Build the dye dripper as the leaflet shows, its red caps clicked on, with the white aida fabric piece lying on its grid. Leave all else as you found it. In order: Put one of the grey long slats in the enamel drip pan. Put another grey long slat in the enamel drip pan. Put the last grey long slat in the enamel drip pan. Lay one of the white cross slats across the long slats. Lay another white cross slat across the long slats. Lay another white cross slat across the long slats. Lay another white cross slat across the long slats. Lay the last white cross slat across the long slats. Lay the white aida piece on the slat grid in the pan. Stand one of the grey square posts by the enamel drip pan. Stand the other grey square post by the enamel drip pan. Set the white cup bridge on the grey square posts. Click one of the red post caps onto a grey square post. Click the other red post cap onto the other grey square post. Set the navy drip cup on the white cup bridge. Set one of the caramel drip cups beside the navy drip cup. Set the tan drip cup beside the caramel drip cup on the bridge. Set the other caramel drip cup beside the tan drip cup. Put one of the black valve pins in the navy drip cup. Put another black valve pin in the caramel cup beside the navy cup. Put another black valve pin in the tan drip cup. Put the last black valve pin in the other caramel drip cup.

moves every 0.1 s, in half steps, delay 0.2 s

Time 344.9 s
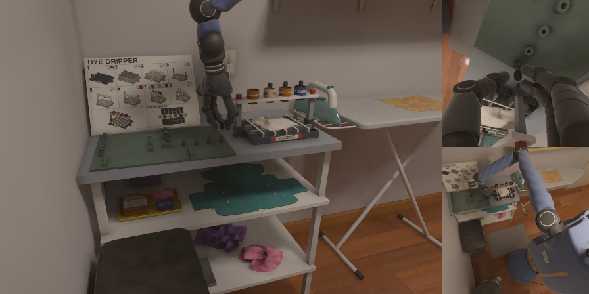C523 R500581492512598515429498571019t500479676i515520678m485520678e574427486

hold
hold
R502496498t500504500i500496500m500497500
Ri500495500m500496500
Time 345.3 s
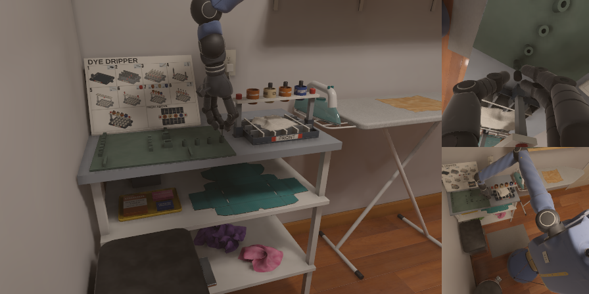C523 R500581492512598515430497571019t500479676i515520678m485520678e575427486

Rt500505500i500495500
Rt500504500i500495500m500496500
Rt500504500i500495500m500496500
Rt500504500i500495500m500496500
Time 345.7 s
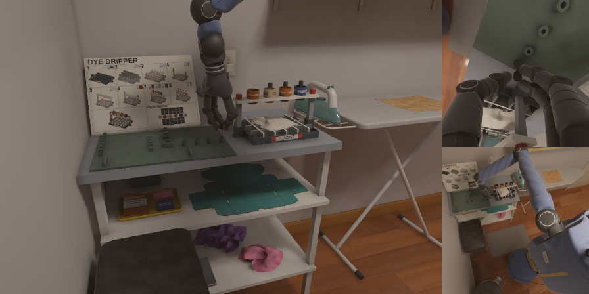C523 R500581492512598515430497571010t500483676i515516678m485517678e575427486

Rt500499500i500499500m500496500
Rt500499500m500496500
Rm500495500
Rm500495500
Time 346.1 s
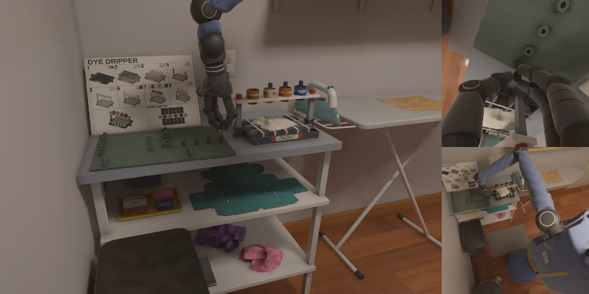C523 R500581492512598515430497571006t500484677i515513679m485513678e575427486

Rt500501500i500498500m500499500
Rt500505498i500496498m500498498
Rt500509496i500493497m500495497
Rt500511496i500492497m500493497
